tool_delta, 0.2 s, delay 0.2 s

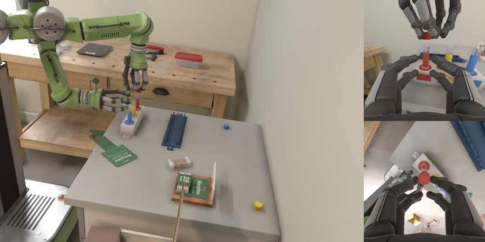R -131 542 1168, -6 100 -5, 65 0 -76, 19, tips 18 -17 146, 18 18 146, -18 11 144, -18 -11 144. L -163 611 1183, 100 0 3, 3 0 -100, 25, tips 18 21 147, 18 -20 147, -18 -20 147, -18 20 147. Base. Camera 679, 6 50 87, 99 -11 0

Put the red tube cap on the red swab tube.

R498499504500512500485t500505498i500495499m500500500r500500500 L500500502500500500501i500500500m500500500r500500500
